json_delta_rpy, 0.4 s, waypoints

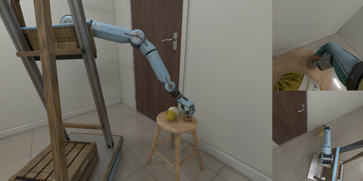R 226 -816 512, 11 -11 -99, -27 -96 8, 14, tips 15 31 124, 22 61 125, 4 59 125, -12 54 122, -28 57 109. Camera -654 -622 960, 94 18 -30, 17 -98 -5

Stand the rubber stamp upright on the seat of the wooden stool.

{"arm": {"position": {"x": -0.1, "y": 0.0, "z": 0.1}, "grip": 0.16, "thumb": {"thumb_x": 0.0, "thumb_y": -1.2, "thumb_z": 0.0}, "index": {"index_x": 0.0, "index_y": 1.2, "index_z": 0.1}, "middle": {"middle_x": 0.0, "middle_y": 1.0, "middle_z": 0.0}, "ring": {"ring_x": 0.0, "ring_y": 1.0, "ring_z": 0.0}, "little": {"little_x": 0.5, "little_y": 0.8, "little_z": 0.0}}}
